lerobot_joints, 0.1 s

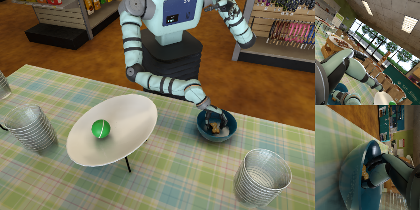R joints 44 24 -36 80 51 -56 -23, 605 -76 19, 47 -16 -87, 35 94 2, 42, tips 12 12 105, 18 67 105, 3 65 105. L joints 55 21 -27 141 39 -97 152, 430 -25 445, 32 -95 -5, -95 -32 -6, 81, tips 13 10 103, 18 -89 104, 3 -89 105. Torso joints 230. Camera 1019 -514 723, -65 26 -71, 41 91 -3
{"right_j1.pos": 44.4, "right_j2.pos": 24.0, "right_j3.pos": -36.4, "right_j4.pos": 80.0, "right_j5.pos": 51.2, "right_j6.pos": -56.4, "right_j7.pos": -22.6, "right_grip.pos": 52, "right_thumb_x.pos": 12.2, "right_thumb_y.pos": 11.7, "right_thumb_z.pos": 104.6, "right_index_x.pos": 18.1, "right_index_y.pos": 66.6, "right_index_z.pos": 105.1, "right_middle_x.pos": 3.2, "right_middle_y.pos": 65.2, "right_middle_z.pos": 104.9, "left_j1.pos": 55.4, "left_j2.pos": 21.0, "left_j3.pos": -27.1, "left_j4.pos": 141.3, "left_j5.pos": 39.0, "left_j6.pos": -96.5, "left_j7.pos": 151.8, "left_grip.pos": 100, "left_thumb_x.pos": 12.7, "left_thumb_y.pos": 10.2, "left_thumb_z.pos": 103.3, "left_index_x.pos": 17.8, "left_index_y.pos": -89.0, "left_index_z.pos": 104.3, "left_middle_x.pos": 3.4, "left_middle_y.pos": -89.5, "left_middle_z.pos": 105.3, "t1.pos": 230.4}

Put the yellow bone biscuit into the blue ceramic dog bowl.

{"right_j1.pos": 44.7, "right_j2.pos": 24.0, "right_j3.pos": -36.4, "right_j4.pos": 79.9, "right_j5.pos": 51.4, "right_j6.pos": -56.6, "right_j7.pos": -22.6, "right_grip.pos": 56, "right_thumb_x.pos": 12.2, "right_thumb_y.pos": 9.7, "right_thumb_z.pos": 104.6, "right_index_x.pos": 18.1, "right_index_y.pos": 70.6, "right_index_z.pos": 105.1, "right_middle_x.pos": 3.2, "right_middle_y.pos": 68.1, "right_middle_z.pos": 104.9, "left_j1.pos": 55.4, "left_j2.pos": 21.0, "left_j3.pos": -27.1, "left_j4.pos": 141.3, "left_j5.pos": 39.0, "left_j6.pos": -96.5, "left_j7.pos": 151.8, "left_grip.pos": 100, "left_thumb_x.pos": 12.7, "left_thumb_y.pos": 10.2, "left_thumb_z.pos": 103.3, "left_index_x.pos": 17.8, "left_index_y.pos": -89.0, "left_index_z.pos": 104.3, "left_middle_x.pos": 3.4, "left_middle_y.pos": -89.4, "left_middle_z.pos": 105.3, "t1.pos": 230.4}
